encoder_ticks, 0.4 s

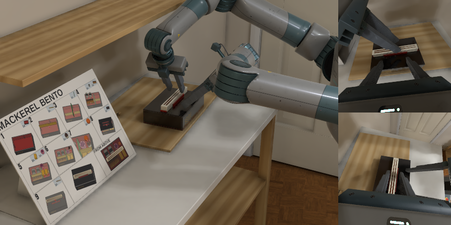R joints 120 20 -126 83 -66 105 165, 612 -269 115, -26 -50 -83, -89 45 0, 36. L joints 103 -4 -95 109 -127 79 -87, 564 -231 89, 64 -33 -70, -45 -89 0, 84. Torso joints 518. Base. Camera 755 1481 880, -6 -90 -44, -100 7 0
3413,2279,613,2995,1294,3242,3931,36,3216,2001,964,3284,606,2949,1060,84,518,0,0,2048

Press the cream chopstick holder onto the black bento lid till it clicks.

3515,2310,589,3070,1352,3260,3932,64,3262,2068,1005,3419,657,3002,1102,84,519,0,0,2048
